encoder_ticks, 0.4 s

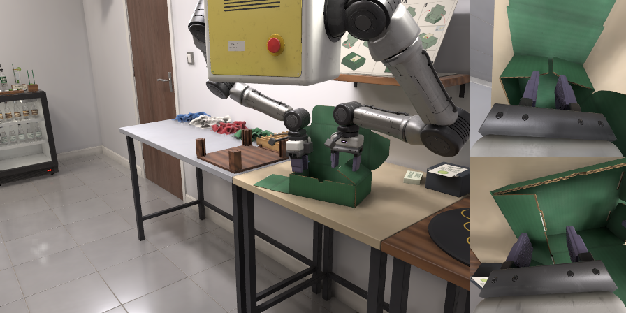R joints 29 28 -71 113 37 -93 71, 331 -76 112, 0 2 -100, -2 100 2, 60. L joints 53 32 -105 110 47 -67 -1, 324 89 77, -1 -8 -100, 100 0 -1, 30. Torso joints 522. Base. Camera -901 -558 540, 76 58 -29, 60 -80 -4
2378,2371,1238,3330,2467,986,2859,60,2648,2408,853,3295,2583,1283,2042,30,522,0,0,2048

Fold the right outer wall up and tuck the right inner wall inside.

2385,2289,1169,3196,2399,956,2876,10,2637,2405,848,3277,2564,1300,2042,31,521,0,0,2048
